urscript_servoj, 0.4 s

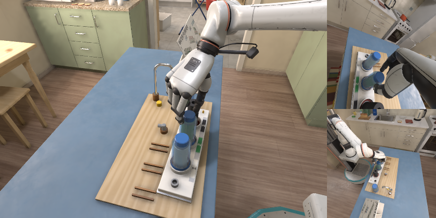R joints 31 19 84 10 93 -127, 600 -167 178, 2 -2 -100, 51 86 -1, 30, tips 21 30 176, 22 103 178, 9 62 105, -14 57 94, -30 56 84. Torso joints 366. Base. Camera 543 294 606, 22 -72 -66, -96 -28 -2
servoj([0.5360, 0.3379, 1.4649, 0.1679, 1.6309, -2.2203])
rq_move(198)
set_thumb([0.021, 0.030, 0.176])
set_index([0.022, 0.103, 0.178])
set_middle([0.009, 0.062, 0.105])
set_ring([-0.014, 0.057, 0.094])
set_little([-0.030, 0.056, 0.084])
set_torso([0.366])
set_base([0.000, 0.000, 0.0000])

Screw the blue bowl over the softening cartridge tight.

servoj([0.4988, 0.5363, 1.1804, -0.1306, 2.0971, -2.7191])
set_index([0.022, 0.103, 0.177])
set_ring([-0.014, 0.057, 0.093])
set_base([0.000, 0.000, -0.0001])
